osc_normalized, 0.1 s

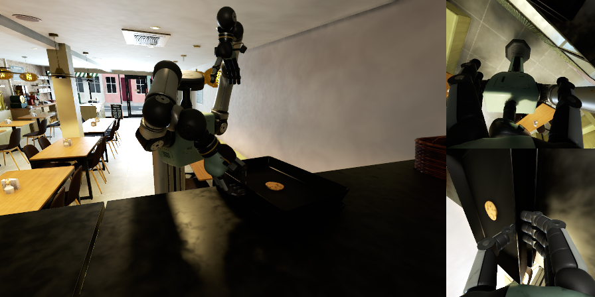R 615 -306 90, 29 55 -79, -25 -75 -61, 0, tips 0 -9 145, 23 8 146, 0 8 146, -23 8 146. L 335 -36 392, 0 0 -100, 0 -100 0, 126, tips 0 76 145, 23 -74 147, 0 -74 147, -23 -74 147. Camera 916 -780 362, -59 76 -28, 78 62 3

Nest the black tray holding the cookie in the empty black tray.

[0.002, -0.001, 0.000, 0.011, -0.001, 0.003, 1.00, 0.000, 0.000, 0.000, 0.000, 0.000, 0.000, 0.000, 0.000, 0.000, 0.000, 0.000, 0.000, 0.000, 0.000, 0.000, 0.000, 0.000, 0.000, -1.00, 0.000, 0.000, 0.000, 0.000, 0.000, 0.000, 0.000, 0.000, 0.000, 0.000, 0.000, 0.000]
